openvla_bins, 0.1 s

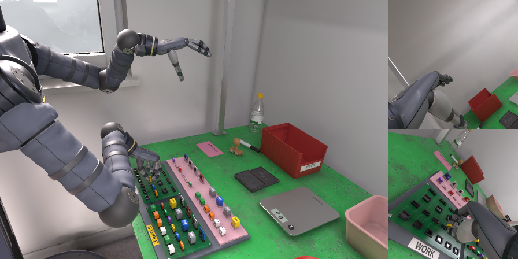R -159 174 992, 9 95 28, 91 -20 36, 1, tips 15 38 124, 24 54 126, 6 54 125, -10 42 56, -22 42 51. L 1 -212 906, 63 62 47, -75 64 16, 96, tips 15 12 123, 21 -106 124, 4 -106 125, -13 -107 122, -28 -104 102. Base. Camera 1421, 3 -89 -46

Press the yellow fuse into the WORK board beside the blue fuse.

128 129 128 127 129 127 0 128 130 127 128 126 127 128 127 127 128 129 127 128 128 128 128 128 128 128 128 128 255 128 128 128 128 128 128 128 128 128 128 128 128 128 128 128 128 128 128
